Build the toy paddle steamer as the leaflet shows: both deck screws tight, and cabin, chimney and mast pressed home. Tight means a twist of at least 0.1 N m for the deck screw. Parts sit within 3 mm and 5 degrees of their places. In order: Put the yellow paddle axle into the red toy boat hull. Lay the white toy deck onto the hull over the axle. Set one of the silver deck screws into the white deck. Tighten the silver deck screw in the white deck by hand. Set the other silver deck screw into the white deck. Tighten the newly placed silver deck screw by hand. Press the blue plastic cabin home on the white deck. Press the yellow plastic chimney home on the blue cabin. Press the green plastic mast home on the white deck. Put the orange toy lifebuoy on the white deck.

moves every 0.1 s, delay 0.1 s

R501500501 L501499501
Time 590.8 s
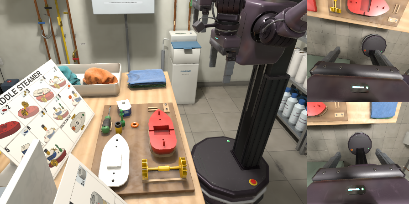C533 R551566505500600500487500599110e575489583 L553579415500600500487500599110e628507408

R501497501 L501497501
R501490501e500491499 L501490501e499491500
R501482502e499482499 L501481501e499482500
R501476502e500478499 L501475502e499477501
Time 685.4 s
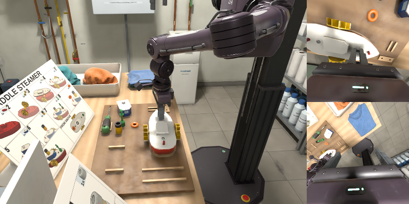C533 R507548524500600500547500588110e563476579 L508636433500600500485500599009e547537378

L501500501500551500500
L501500501500551500500
L501500501500551500500e496493505
L501500501500551500500
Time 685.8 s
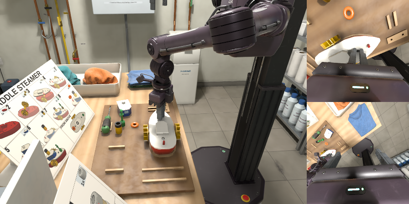C533 R507548524500600500547500588110e563476579 L508636433500600500557500582009e546535379

L502500502500551500500
L502500502500551500500e496492505
L502500502500552499500
L502500502500552499500e498500501
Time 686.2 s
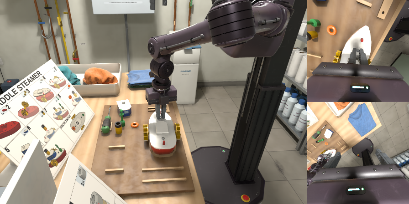C533 R507548524500600500547500588110e563476579 L508636433500600500598500518009e545531380

L502500502500551500500
L502500502501551500500
L503500502500551499500e499502500
L503500502500551500500
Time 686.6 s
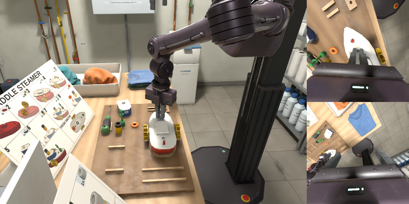C533 R507548524500600500547500588110e563476579 L508636433500600500583500444009e545530380

L503500502500551499500
L503500501500552499500e498503502
L504500501500552499500
L504500501500551500500
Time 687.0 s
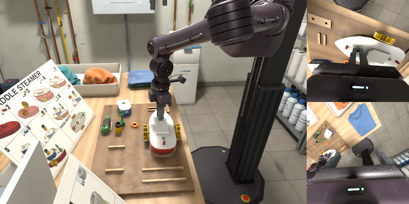C533 R507548524500600500547500588110e563476579 L508636433500600500519500402009e545531381

L504500501500551499500e499501500
L503501501500551499500e499504500
L503501500500551499500
L503501500500551499500e498501502
